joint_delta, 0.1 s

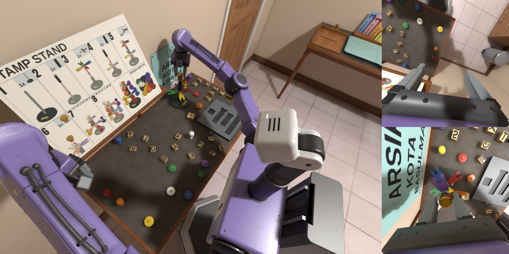R joints 109 54 92 52 -35 -144 -49, 567 -501 984, 0 0 -100, -97 -25 0, 38. L joints 156 21 39 57 26 -148 79, 492 252 1197, 0 0 -100, 0 100 0, 94. Torso joints 595. Base. Camera 209 272 1673, 18 -55 -81, -91 -41 8

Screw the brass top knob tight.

R500500500499500500499462
